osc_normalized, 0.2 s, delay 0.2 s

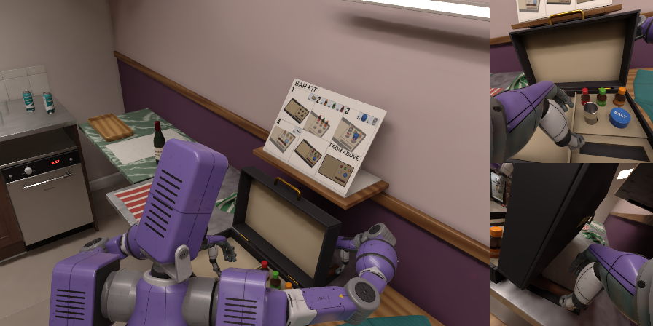R 518 -427 76, -6 26 -96, 63 76 17, 50, tips 15 14 124, 21 79 125, 4 79 125, -13 80 122. L 394 -82 144, -16 -38 -91, -92 39 -1, 60, tips 15 -9 125, 22 -84 126, 3 -84 125, -13 -85 122. Base. Camera -599 -277 1077, 87 12 -48, 13 -99 0

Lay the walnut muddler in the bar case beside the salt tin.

[-0.003, 0.044, -0.110, 0.000, 0.000, 0.000, 0.24, 0.000, 0.014, 0.000, 0.000, -0.022, 0.000, 0.000, -0.016, 0.000, 0.000, -0.022, 0.000, 0.000, 0.000, 0.000, 0.000, 0.000, 0.000, -0.25, 0.000, 0.000, 0.000, 0.000, 0.000, 0.000, 0.000, 0.000, 0.000, 0.000, 0.000, 0.000, 0.000, 0.000, 0.000]
